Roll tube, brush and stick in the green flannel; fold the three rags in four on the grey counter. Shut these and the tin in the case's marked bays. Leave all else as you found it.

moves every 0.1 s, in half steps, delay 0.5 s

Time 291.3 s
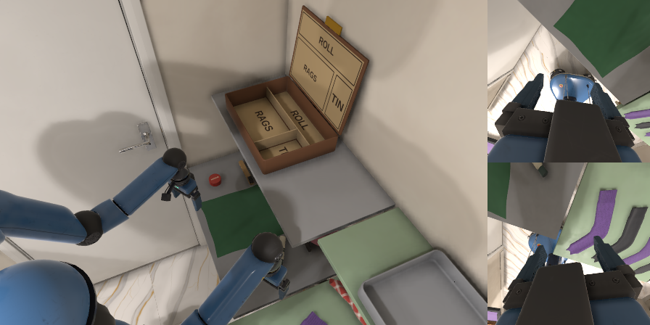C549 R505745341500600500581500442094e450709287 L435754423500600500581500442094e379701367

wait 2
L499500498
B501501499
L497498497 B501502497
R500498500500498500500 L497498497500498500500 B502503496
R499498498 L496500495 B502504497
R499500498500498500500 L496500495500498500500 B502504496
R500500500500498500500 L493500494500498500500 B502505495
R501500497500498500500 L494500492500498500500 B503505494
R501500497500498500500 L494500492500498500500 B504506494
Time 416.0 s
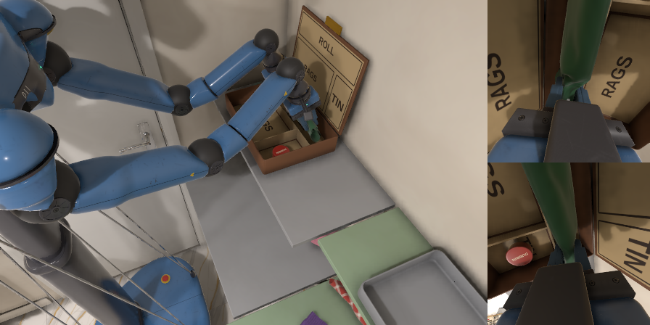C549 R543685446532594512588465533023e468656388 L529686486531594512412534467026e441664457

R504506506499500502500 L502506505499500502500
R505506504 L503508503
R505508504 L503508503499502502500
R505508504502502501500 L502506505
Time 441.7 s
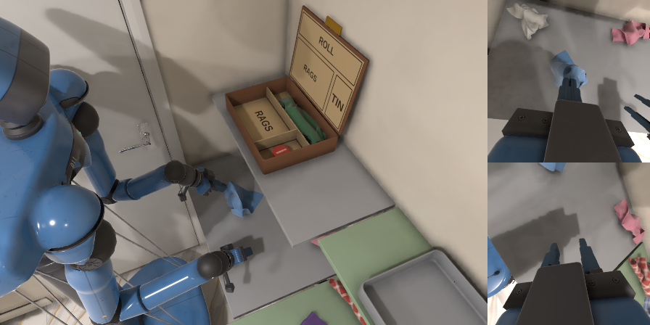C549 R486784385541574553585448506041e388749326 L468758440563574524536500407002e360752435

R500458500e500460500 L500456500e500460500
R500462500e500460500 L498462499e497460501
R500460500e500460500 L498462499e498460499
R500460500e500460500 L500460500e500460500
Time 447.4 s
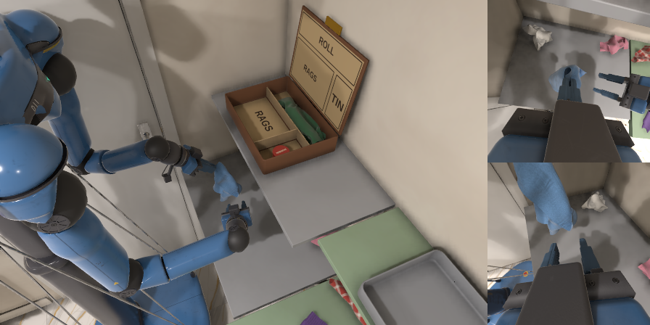C549 R480754418494554584598486516042e412712335 L461727437563574524536500407002e350710438

hold
hold
hold
hold
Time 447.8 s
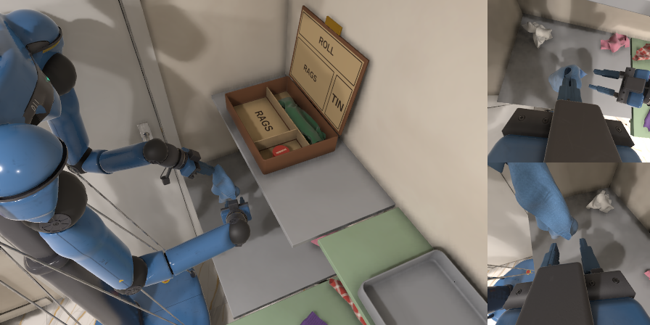C549 R479755421490556582597488519042e414712337 L460729437563574524536500407002e348710439

hold
R499496504
R498492510500500500492
R500490517
R499490519500500500488
R498494521
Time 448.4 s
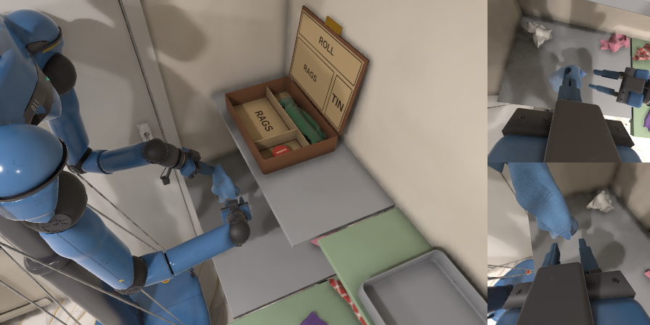C549 R479755421490556582597488519039e414712337 L460729437563574524536500407002e348710439

R498498521
R497502518
R498504516498500499500
R498506512
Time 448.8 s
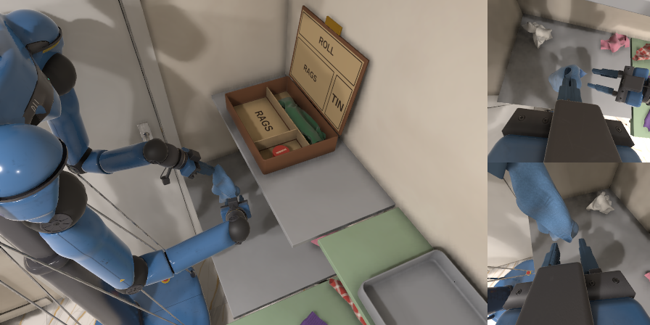C549 R479754423490556582597488519039e414712337 L460729437563574524536500407002e348710439

R497506507
hold
hold
hold
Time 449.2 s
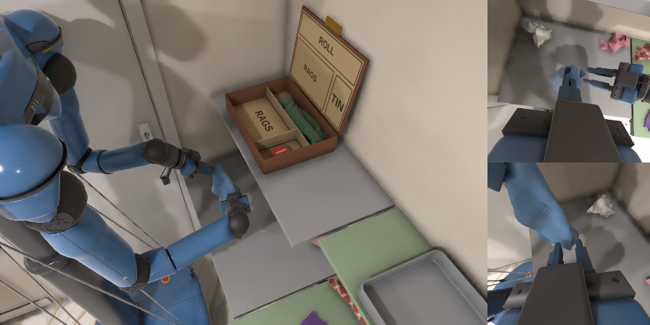C549 R478753428490556582597488519027e416712338 L460729437563574524536500407002e348710439

R500500500500500500473
hold
hold
hold
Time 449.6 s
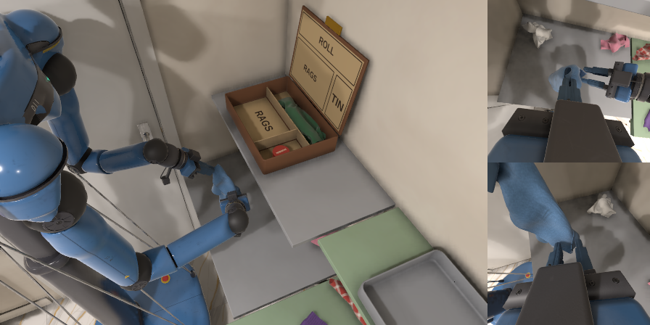C549 R478754430491557582597488519027e416712339 L460729437563574524536500407002e348710439

hold
hold
hold
hold
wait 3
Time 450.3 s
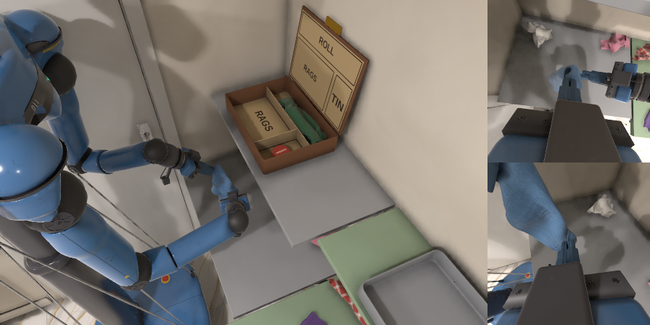C549 R478754430491557582597488519001e416712339 L460729437563574524536500407002e348710439

hold
hold
R500494496499502497500 L500502500505506504500
R499490491496504494500 L500504500509514505500
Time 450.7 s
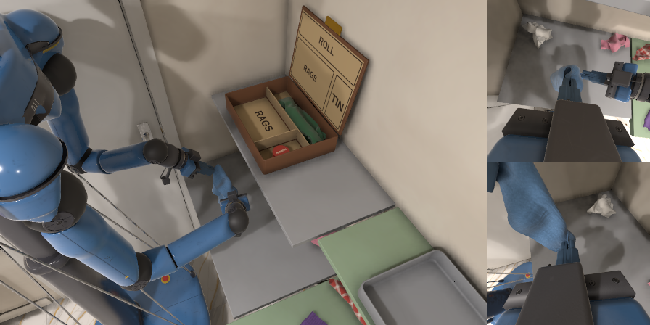C549 R478754430490557582597488519001e416712339 L460729437563574524536500407002e348710439

R497488486492504493500 L500504500513522505500
R496486481491504490500 L500506500515528506500
R496486481491506490500 L501506503516530508500
R496486481491506490500 L501506503516530508500
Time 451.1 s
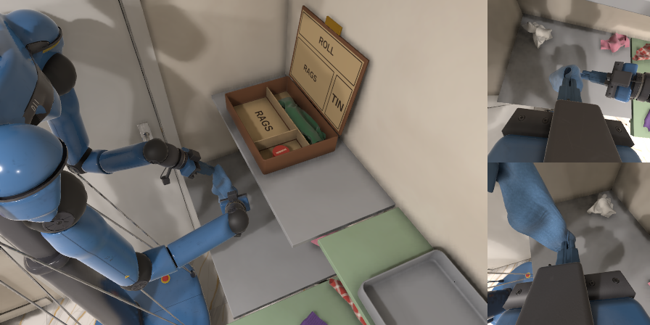C549 R478754430490557582597488519001e416712339 L460729437563574524536500407002e348710439

R498484482491506490500 L501508503516530508500
R498484482491506490500 L501508503516530508500
R498486484491506490500 L501508503517528507500
R496486483491506490500 L501508503517528507500
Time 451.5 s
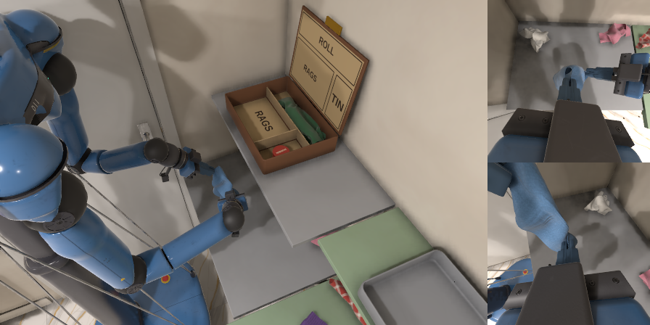C549 R477752427496561579597484517001e413712337 L460730437563575521521510403002e348709438

R496486481491506490500 L501508503516530508500
R496486481489506489500 L501506503516530508500
R498486484490506487500 L502506505515530506500
R498488482490506487500 L503506503514532503500
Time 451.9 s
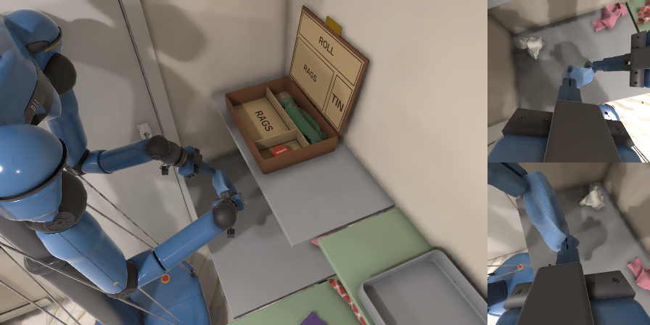C549 R477749423505566575596477514001e408712334 L460732438562577516497522403002e347709437

R498488482488504487500 L503508503514532501500
R498486484488504487500 L502508505514532503500
R496486483487504489500 L502508505514532503500
R496488483489506489500 L502508505514532503500
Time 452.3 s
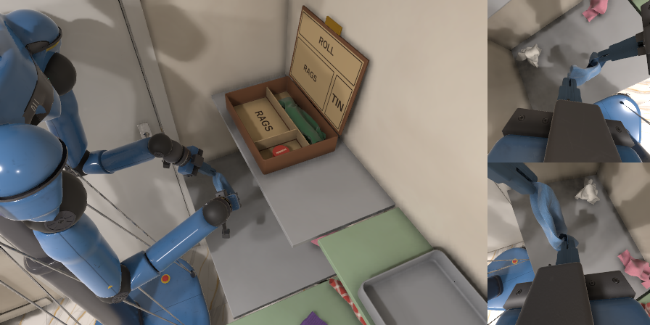C549 R476746419513571569595471511001e404712331 L461733438561578512475534409002e348710435

R498488482490506487500 L502508507514532503500
R498488484488504487500 L502508507514530503500
R499488487489504489500 L502506505512528502500
R498490489491504490500 L500506504510524502500
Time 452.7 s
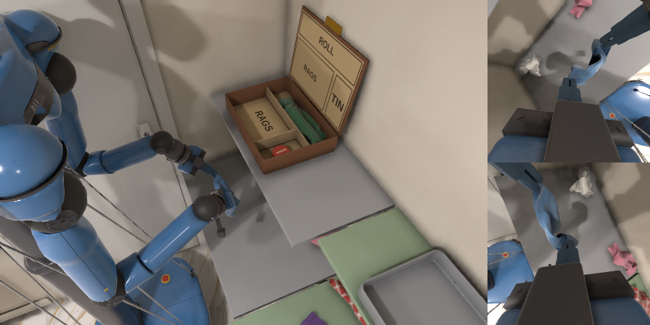C549 R476743415523575562592463511001e401712328 L461735439561579505453542422002e348710434

R499492491495502492500 L500506504508518501500
R498494493496500494500 L501504503506512500500
L499500502502506501500
hold
